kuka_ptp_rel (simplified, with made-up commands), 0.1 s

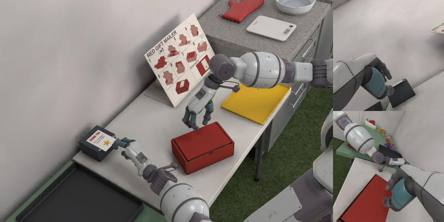R joints 49 28 -43 103 57 -73 -16, 637 -3 171, -1 1 -100, 44 90 1, 24, tips 22 37 152, 30 79 154, 6 82 154. L joints 41 32 -49 71 -97 -33 141, 874 228 97, 88 -10 -47, -47 5 -88, 22, tips 22 -37 153, 30 -79 155, 6 -80 154. Torso joints 540. Base. Camera 22 942 1338, 46 -55 -69, -81 -58 -8

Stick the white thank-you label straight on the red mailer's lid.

R: PTP_REL {A1 0.00, A2 -0.01, A3 0.00, A4 -0.05, A5 0.01, A6 0.00, A7 -0.03}
R: GRIP(30.0)
R: SET_middle({middle_x 0.0, middle_y 1.1, middle_z 0.4})
L: PTP_REL {A1 1.41, A2 -1.01, A3 -1.03, A4 -2.73, A5 -1.30, A6 -0.35, A7 2.06}
L: GRIP(21.5)
